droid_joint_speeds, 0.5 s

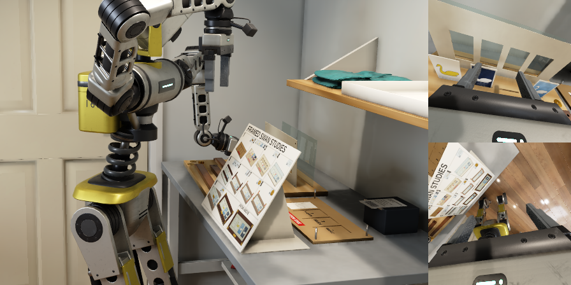R joints 147 44 -107 114 -44 97 -113, 303 -157 435, 0 0 -100, 0 -100 0, 110. L joints 27 103 -112 104 -65 -73 -3, 226 622 111, 86 46 -23, 48 -88 4, 76. Torso joints 451. Base. Camera 743 -1606 600, -29 94 -20, 95 30 3

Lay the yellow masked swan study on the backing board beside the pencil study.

[0.00, 0.00, 0.00, 0.00, 0.00, 0.00, 0.00, 0.00, -0.24, -0.39, -0.36, -0.89, 0.04, -0.27, 0.72, 0.31, 0.000, 0.000, 0.000, 0.000]
